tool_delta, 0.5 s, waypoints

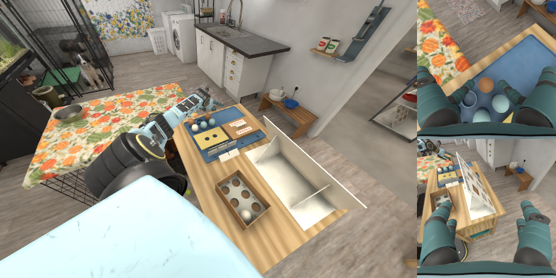R 509 315 -39, -9 49 87, 100 2 9, 112, tips 19 -66 131, 19 66 131, -19 66 131, -19 -66 131. L -3 547 760, 14 73 67, 98 0 -21, 112, tips 18 92 115, 19 -94 113, -19 -30 131, -19 30 131. Base. Head 52 49. Camera 663, 0 75 66, 100 0 0

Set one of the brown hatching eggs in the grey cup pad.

R500500500 L480499522500500500500i500500500m500500500r500500500 B500500500
